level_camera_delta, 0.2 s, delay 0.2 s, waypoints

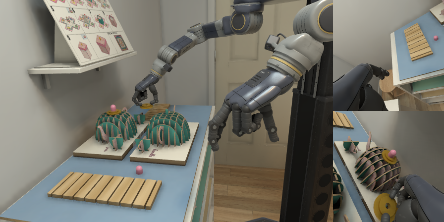R -107 319 1030, 0 100 -1, -96 -1 -26, 20, tips 17 22 107, 17 69 108, 6 45 63, -10 42 56, -22 42 51. L 137 213 436, 0 100 1, 100 0 10, 96, tips 15 12 123, 24 -105 125, 6 -106 126, -10 -40 66, -21 -39 60. Base. Camera 436, -2 32 95, 100 6 0

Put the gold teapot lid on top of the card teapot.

R569460387502500499485t500505497i501494497r501499501l501499500 L500500500t500500500i500499500m500500500r500500500l499500500 B500500500
